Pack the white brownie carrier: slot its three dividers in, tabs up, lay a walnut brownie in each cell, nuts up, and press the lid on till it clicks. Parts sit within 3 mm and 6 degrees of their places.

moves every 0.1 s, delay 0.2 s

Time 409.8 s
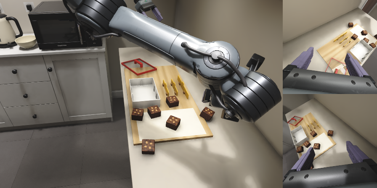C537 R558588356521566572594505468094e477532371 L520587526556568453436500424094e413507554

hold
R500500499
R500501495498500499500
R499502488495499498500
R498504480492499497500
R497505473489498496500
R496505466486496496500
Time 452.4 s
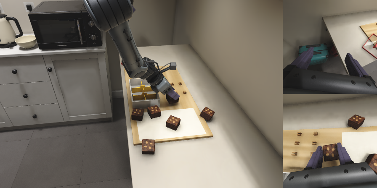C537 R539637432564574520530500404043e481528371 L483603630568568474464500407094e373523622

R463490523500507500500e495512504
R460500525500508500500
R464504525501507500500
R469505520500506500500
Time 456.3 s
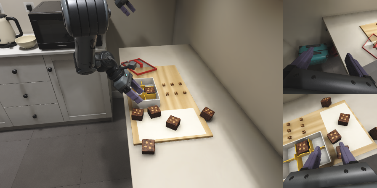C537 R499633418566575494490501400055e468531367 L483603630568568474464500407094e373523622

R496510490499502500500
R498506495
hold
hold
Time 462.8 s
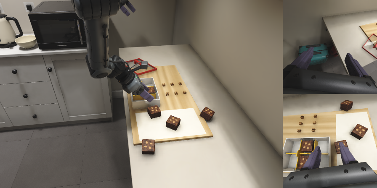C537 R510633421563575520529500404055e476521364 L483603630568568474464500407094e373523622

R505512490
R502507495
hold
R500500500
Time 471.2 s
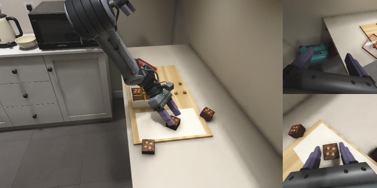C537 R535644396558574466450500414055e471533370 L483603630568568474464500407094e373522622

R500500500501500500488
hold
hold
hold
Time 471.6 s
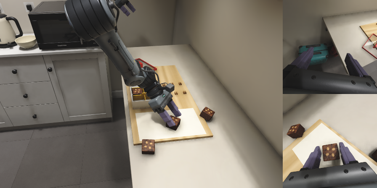C537 R535645396558574466450500414055e471533370 L483603630568568474464500407094e373522622

hold
hold
hold
hold
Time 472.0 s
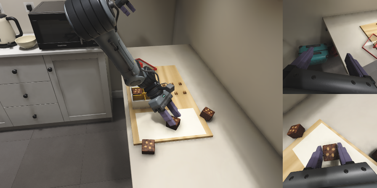C537 R535645396558574466450500414044e471533370 L483603630568568474464500407094e373522622

R500495500
R500487500
R501478499
R500472501
R494471511500497500500
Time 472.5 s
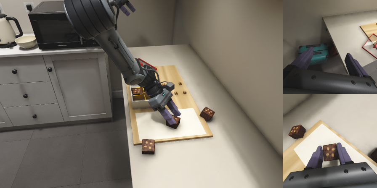C537 R535642396558574467450500414043e472531368 L483603630568568474464500407094e373522622

R486475523500494500500
R479486535500491500500
R475497543500488500500
R473502547500486500500
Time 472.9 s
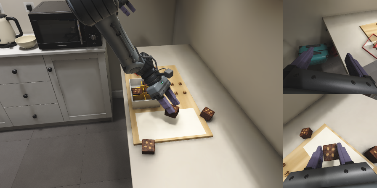C537 R532630401560574469454500411043e474522364 L483603630568568474464500407094e373522622

R473503547499486500500
R472503546499487499500
R472502546500487499500
R472502546500487500500
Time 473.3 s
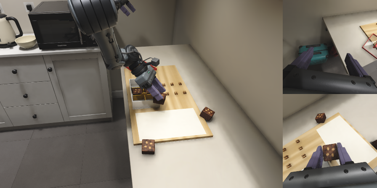C537 R519630423565574483475500403043e472535372 L483603630568568474464500407094e373522622

R473502546500487500500
R473502545500487500500
R474502542500488500500
R478501536500489499500
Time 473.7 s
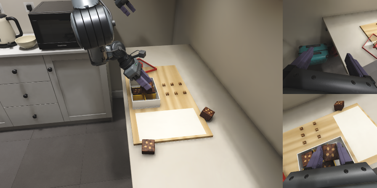C537 R508631441567574495492500400043e469545378 L483603630568568474464500407094e373522622

R482501530500491499500e482516512
R486501522500494500500e483511508
R490501515500496500500e491507505
R496500508500497500500
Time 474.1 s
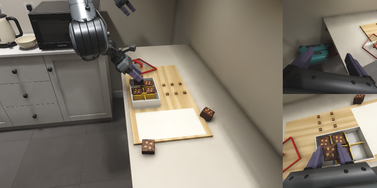C537 R499631458567574506509500400043e462553386 L483603630568568474464500407094e373522622

hold
hold
hold
R500505500
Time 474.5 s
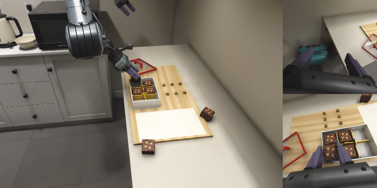C537 R496631462567574509513500401043e460555387 L483603630568568474464500407094e373522622

R500510499
R501512500500501500500
R501513500
R500511500
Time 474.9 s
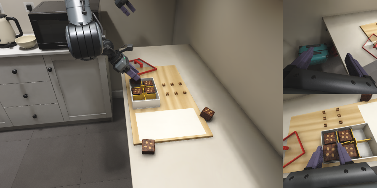C537 R496634462567574508513500401043e460556388 L483603630568568474464500407094e373522622

R500507499500500500509
R500503500
hold
R500500500
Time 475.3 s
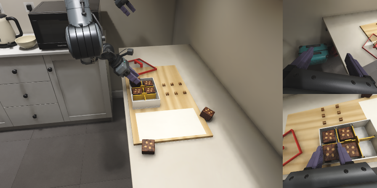C537 R496638462567574508512500401043e459557389 L483603630568568474464500407094e373522622

hold
hold
hold
hold
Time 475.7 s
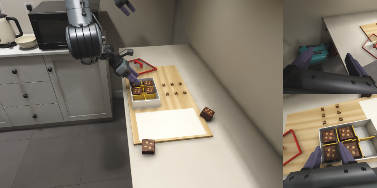C537 R496639462567574508512500401052e459557389 L483603630568568474464500407094e373522622

R500490498
R500481494501500500503
R502484481502501500500
R504490468503502500500
R505496457504502500500
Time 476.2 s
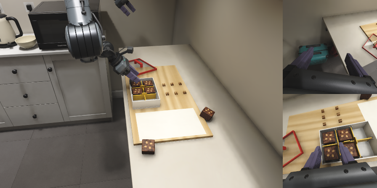C537 R496634461567574508512500401052e460555387 L483603630568568474464500407094e373522622

R506500450504502501500
R506500448504502501500
R506500448505502501500
R505501448505502501500
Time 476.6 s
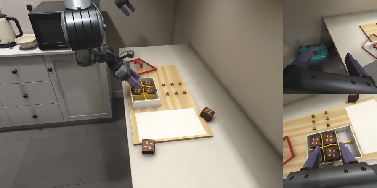C537 R498632443567574510509506401055e464541373 L483603630568568474464500407094e373522622

R506501448504503500500
R505501449504503500500
R505501449505502501500
R506500448505502501500
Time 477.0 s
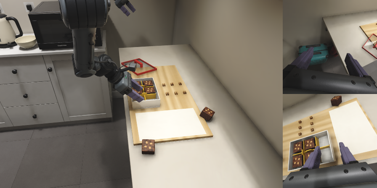C537 R500632420567573513505513401055e469525364 L483603630568568474464500407094e373522622

R506501448504503501500
R505501449504503501500
R506501449504502500500
R506501450504502500500
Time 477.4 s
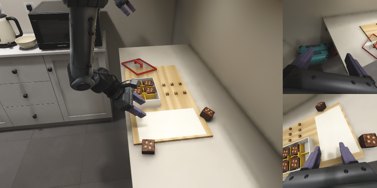C537 R503633396566573516502520402055e472513360 L483603630568568474464500407094e373522622

R505503453504503501500
R503511462503502501500
R502517472502501500500
R501517482502501500500
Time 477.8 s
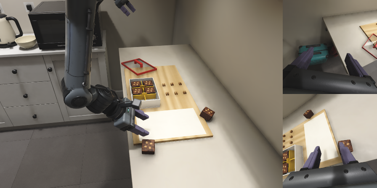C537 R505633374566573519498527404055e472510359 L483603630568568474464500407094e373522622

R501514489
R501507495
R501502499
hold
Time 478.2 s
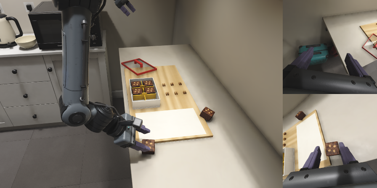C537 R506641365566572520497530405055e468518360 L483603630568568474464500407094e373522622

hold
R501503501498501499500
R503506502497501499500
R506509504498501499500e502508504
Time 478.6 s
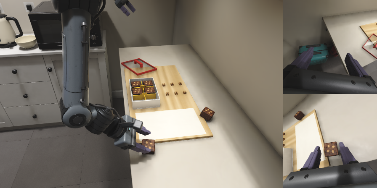C537 R506641365566572520497530405055e468518360 L483603630568568474464500407094e373522622

R508511504
R506510503499500500500
R503508501
R502504501
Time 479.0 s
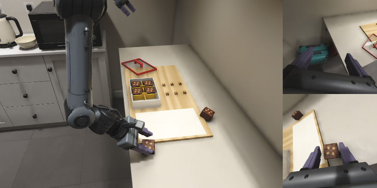C537 R508645366568572517496527404055e468521362 L483603630568568474464500407094e373523622

hold
hold
R500500499500500500487
hold
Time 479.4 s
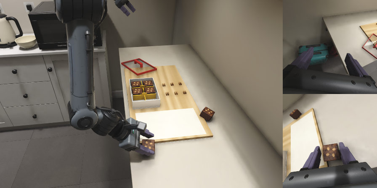C537 R509647367568572517496526404055e468523362 L483603630568568474464500407094e373523622

hold
hold
hold
hold
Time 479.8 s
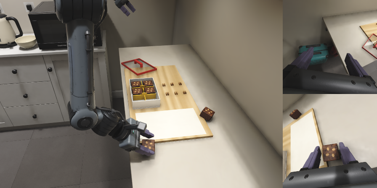C537 R509647366568572517496526404051e468523362 L483603630568568474464500407094e373523622

hold
hold
R500494500
R500488500
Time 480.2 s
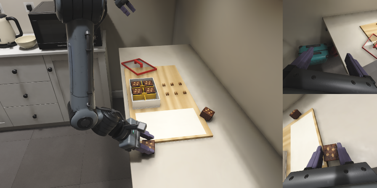C537 R509647366568572517496526404043e468523362 L483603630568568474464500407094e373523622

R500480500
R500473501
R501466504499500500500
R501464511499499500500
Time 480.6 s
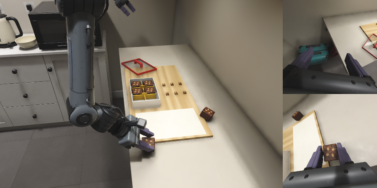C537 R509642366567572516496526403043e470518361 L483603630568568474464500407094e373523622

R503477528497498500500
R504493543495497500500
R504502551495496499500
R504503550495496499500
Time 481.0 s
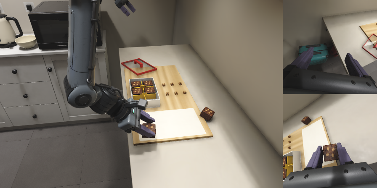C537 R510628372567573515497523403043e476505359 L484603630568568474464500407094e373523622

R504503550495496500500
R505503550495496500500
R504503550495497500500
R504503549495497500500
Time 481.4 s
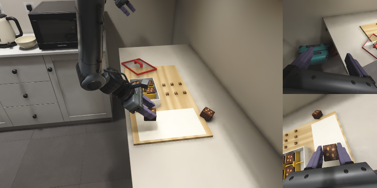C537 R512629395567573513503515401043e476509360 L483603630568568474464500407094e373523622

R504503548495496500500
R504502545495496500500
R503502539496497499500
R502502531497498499500
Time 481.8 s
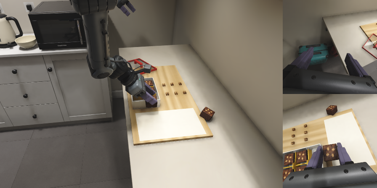C537 R514631419566574510509505401043e475522364 L483603630568568474464500407094e373523622

R501501522498499500500
R502500516498499500500e503509507
R501500508499499500500
hold
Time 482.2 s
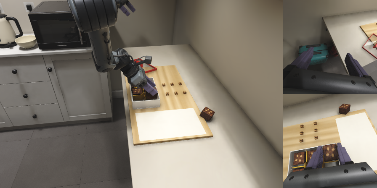C537 R515631431566574508512501401043e474528368 L483603630568568474464500407094e373523622

hold
hold
hold
R500505500
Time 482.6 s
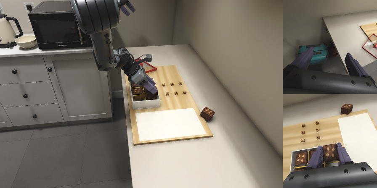C537 R515631433566575508512500401043e474530369 L483603630568568474464500407094e373522622

R501510500
R501513501
R500513501
R500510500
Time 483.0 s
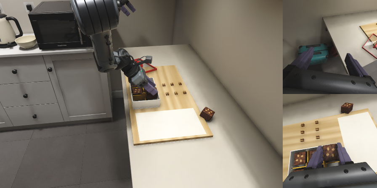C537 R515634433566575508513500401043e474531369 L483603630568568474464500407094e373522622

R500507500500500500509
R500503500
hold
hold
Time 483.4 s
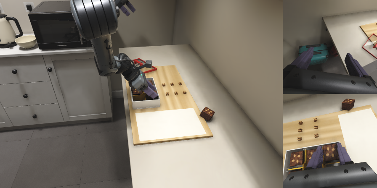C537 R516639433566574508512500401043e473534371 L483603630568568474464500407094e373522622

hold
hold
R502490499500501500500
R506481498500502501503
R519484493498506501500
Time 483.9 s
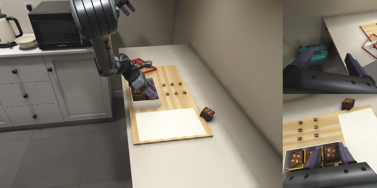C537 R515638433566575508512500401052e473533371 L483603630568568474464500407094e373522622

R532491489497511502500
R541497487497515503500
R546500485496517503500
R548501484496518503500
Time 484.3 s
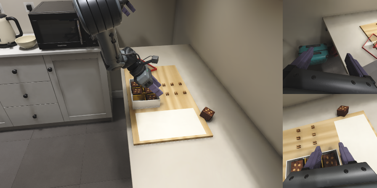C537 R523632431565576500503498400055e476529369 L483603630568568474464500407094e373522622

R548501484496518503500
R547500484496517503500
R546500483496517503500
R544502484496517503500
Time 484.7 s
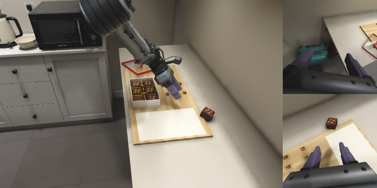C537 R545633423559578479476492403055e480532373 L483603630568568474464500407094e373522622

R542504486497516503500
R535509489497514503500
R527513491497511502500
R518514494498507501500
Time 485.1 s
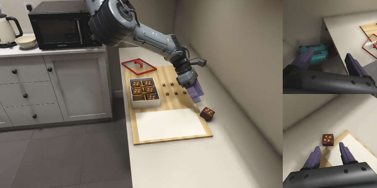C537 R567634415546579459450485415055e484546389 L483603630568568474464500407094e373522622

R511512496499504501500
R505507498
R502502500
hold
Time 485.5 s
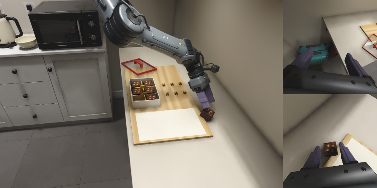C537 R574640413540578452442481421055e488549397 L483603630568568474464500407094e373522622

hold
R501505498
R502510496500500499500
R502512496
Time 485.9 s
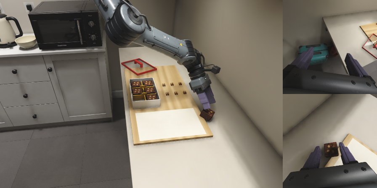C537 R574641412540578452442481421055e489549398 L483603630568568474464500407094e373522622

R502511496501500499500
R502509496
R502506497
R501503499
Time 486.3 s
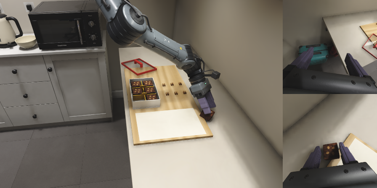C537 R575645411541578453442483421055e489549399 L483603630568568474464500407094e373522622

hold
hold
R500500500500500500488
hold
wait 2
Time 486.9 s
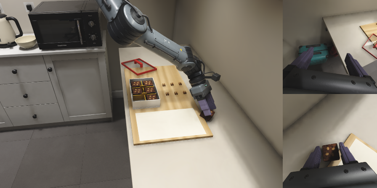C537 R576646410541578453442483421055e490550400 L483603630568568474464500407094e373522622

hold
hold
hold
hold
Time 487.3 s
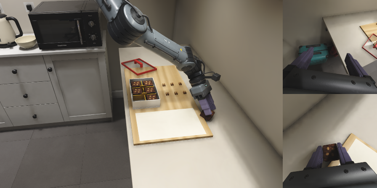C537 R576646410541578453442483421043e490550400 L483603630568568474464500407094e373522622

R500495500
R500488500
R500479499
R499473499
R495467501500499500500e488495480
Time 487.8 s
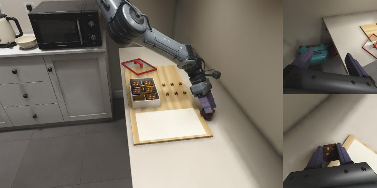C537 R575641410541578453442483420043e489548397 L483603630568568474464500407094e373522622

R488466503500497499500
R473479506501492497500
R460494510502488496500
R452502513502486496500
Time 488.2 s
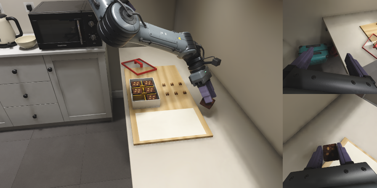C537 R572629411544578455445484418043e484546390 L483603630568568474464500407094e373522622

R452503514502485496500
R452503513503485496500
R452504513503486497500
R452504513502486497500
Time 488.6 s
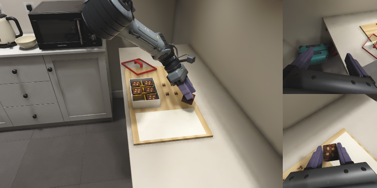C537 R551629417558576469463490408043e480534375 L483603630568568474464500407094e373522622

R452503513502486496500
R452502512503487495500e491510501
R452502512503487495500
R453502512502487496500
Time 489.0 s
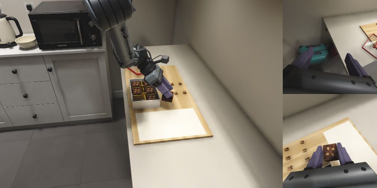C537 R529630423566573485484495401043e481528371 L483603630568568474464500407094e373522622

R456502512502487496500
R463502511502489496500
R469502509501491496500
R478501507501494497500
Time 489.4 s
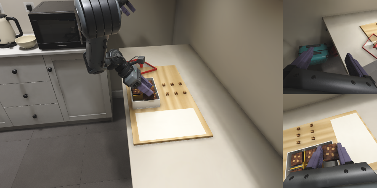C537 R509631429572570502504499400043e475534372 L483603630568568474464500407094e373522622

R485501504501496499500
R493500502
R498500500500499500500
hold
